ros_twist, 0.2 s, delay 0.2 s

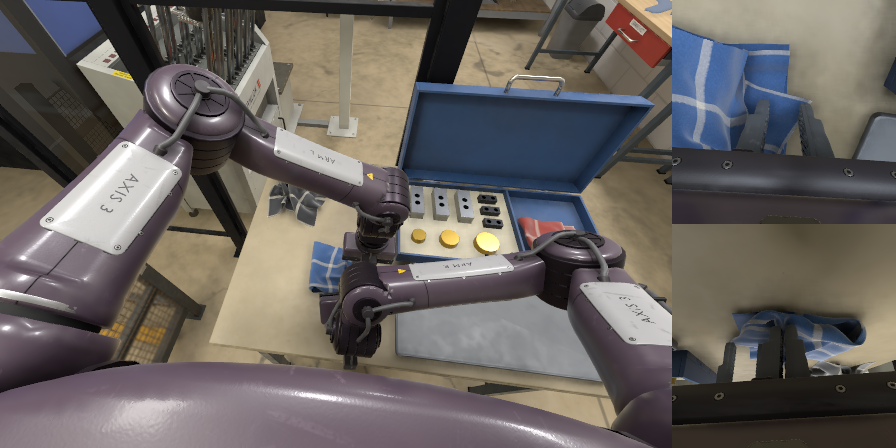R 363 18 28, 62 13 -78, -21 98 -1, 2. L 432 -20 20, 0 7 -100, 4 -100 -7, 28. Base. Head 7 56. Camera 127 8 649, 56 7 -83, 12 -99 0

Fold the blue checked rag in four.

right_twist: {linear: {x: 0.000, y: 0.000, z: 0.000}, angular: {x: 0.00, y: 0.00, z: 0.00}}
right_gripper: {position: 0.004}
left_twist: {linear: {x: 0.000, y: 0.002, z: 0.000}, angular: {x: 0.02, y: 0.01, z: 0.02}}
left_gripper: {position: 0.028}
cmd_vel: {linear: {x: 0.000, y: 0.000}, angular: {z: 0.00}}
head: {pan: 0.00, tilt: 0.00}
